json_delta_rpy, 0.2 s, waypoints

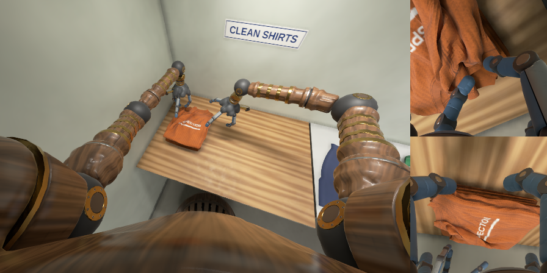R 689 -62 988, 5 25 -97, -67 72 15, 174, tips 0 -55 177, 60 0 179, 0 139 161, -137 0 162. L 824 242 936, -15 2 -99, 12 99 0, 26, tips 0 23 178, 146 0 157, 0 -22 178, -146 0 157. Base. Head 5 60. Camera 107 5 1734, 49 4 -87, 9 -100 0

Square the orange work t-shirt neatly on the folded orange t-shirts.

{"right": {"position": {"x": 0.4, "y": 0.4, "z": 0.0}, "thumb": {"thumb_x": 0.0, "thumb_y": -0.7, "thumb_z": 0.3}, "index": {"index_x": 0.2, "index_y": 0.4, "index_z": 0.9}, "middle": {"middle_x": 0.0, "middle_y": 0.3, "middle_z": -0.2}, "ring": {"ring_x": -1.4, "ring_y": 0.0, "ring_z": -1.2}}, "left": {"position": {"x": -14.7, "y": 9.8, "z": 9.9}, "rotation": {"roll": -0.3, "pitch": -2.3, "yaw": 6.1}, "grip": 0.31, "thumb": {"thumb_x": 0.0, "thumb_y": 16.5, "thumb_z": 0.0}, "index": {"index_x": -0.1, "index_y": 0.0, "index_z": 0.5}, "middle": {"middle_x": 0.0, "middle_y": -18.0, "middle_z": -0.1}, "ring": {"ring_x": 0.9, "ring_y": 0.0, "ring_z": 0.3}}, "base": {"forward": 0.2, "left": 0.0, "turn_left": 0.0}}
